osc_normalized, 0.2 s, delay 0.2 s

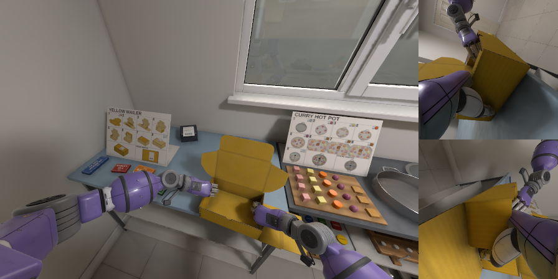R 467 -117 803, 70 4 -72, -5 100 0, 0, tips 16 39 123, 21 52 126, 4 51 124, -12 49 121. L 503 116 807, 55 -16 -82, 8 99 -14, 9, tips 15 -46 125, 21 -69 124, 4 -71 124, -12 -72 122. Base. Camera 138 20 1394, 78 19 -60, 24 -97 0

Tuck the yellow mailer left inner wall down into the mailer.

[0.000, 0.000, 0.000, 0.000, 0.000, 0.000, 1.00, 0.000, 0.000, 0.000, 0.000, 0.000, 0.000, 0.000, 0.000, 0.000, 0.000, 0.000, 0.000, 0.000, 0.001, 0.011, 0.000, 0.000, 0.000, 1.00, 0.000, 0.000, 0.000, 0.000, 0.000, 0.000, 0.000, 0.000, 0.000, 0.000, 0.008, 0.000, 0.000, 0.000, 0.000]
